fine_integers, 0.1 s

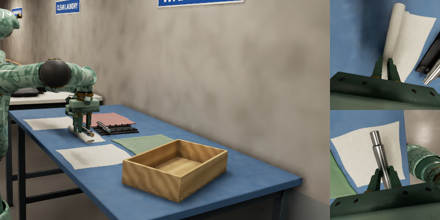R 397 -300 120, 0 0 -100, -100 -1 0, 23. L 479 6 38, 1 0 -100, 100 0 1, 14. Base. Camera -99 -1630 496, 54 82 -20, 84 -54 6
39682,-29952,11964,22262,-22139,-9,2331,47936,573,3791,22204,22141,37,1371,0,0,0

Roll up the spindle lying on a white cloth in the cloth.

39704,-29932,12121,22260,-22138,-11,1329,48791,570,3439,22213,22140,19,1382,2,2,0
